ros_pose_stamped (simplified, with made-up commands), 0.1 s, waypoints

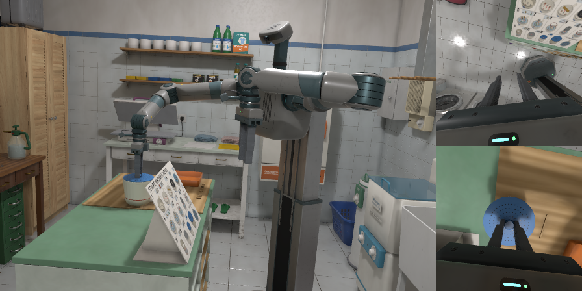R 604 -320 152, 1 0 -100, -50 -87 0, 26. L 438 389 383, 1 0 -100, -18 -98 0, 44. Base. Camera 1065 1411 640, -45 -87 -18, -89 45 5
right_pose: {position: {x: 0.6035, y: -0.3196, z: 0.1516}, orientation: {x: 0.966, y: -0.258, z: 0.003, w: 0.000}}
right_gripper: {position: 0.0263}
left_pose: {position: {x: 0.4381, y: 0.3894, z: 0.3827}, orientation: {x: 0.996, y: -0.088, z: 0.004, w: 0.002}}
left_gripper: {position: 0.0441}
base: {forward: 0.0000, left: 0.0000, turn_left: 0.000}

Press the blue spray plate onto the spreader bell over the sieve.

right_pose: {position: {x: 0.6042, y: -0.3203, z: 0.1612}, orientation: {x: 0.966, y: -0.260, z: -0.002, w: 0.001}}
right_gripper: {position: 0.0000}
left_pose: {position: {x: 0.4394, y: 0.3888, z: 0.3830}, orientation: {x: 0.996, y: -0.088, z: 0.003, w: 0.002}}
base: {forward: 0.0000, left: -0.0010, turn_left: 0.000}
